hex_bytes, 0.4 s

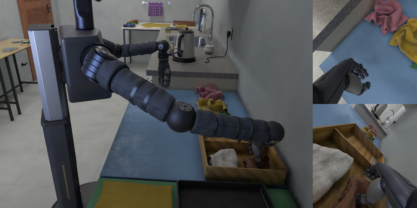R 404 622 815, 14 99 4, 6 -5 100, 61, tips 15 8 125, 21 84 125, 4 84 125, -13 84 122, -28 87 109. L 69 542 1398, -7 74 -67, -22 -67 -71, 14, tips 15 -32 124, 21 -61 125, 4 -62 125, -12 -62 121, -28 -64 109. Base. Camera 670, 1 43 90, 100 -2 0

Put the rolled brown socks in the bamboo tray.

7E18206FE80080080060A7FC80D801800800800800800800800800800800800800800800800800800800DB8800800800800800800800800800800800800800800800800800800
